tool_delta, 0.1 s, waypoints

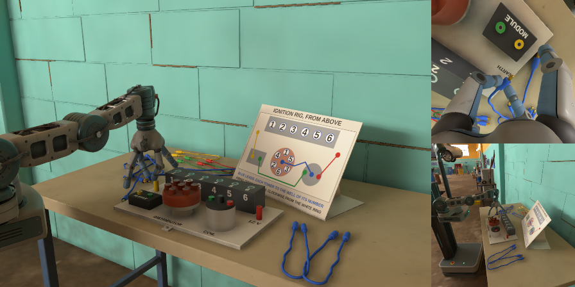R -223 467 1302, 3 100 2, -75 0 66, 9, tips 0 -14 157, 98 0 155, 0 14 157, -110 0 150. Base. Camera 529, -1 27 96, 100 2 0

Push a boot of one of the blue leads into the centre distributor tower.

R499499499500501500491t500518489i500500500m500471481r501500500
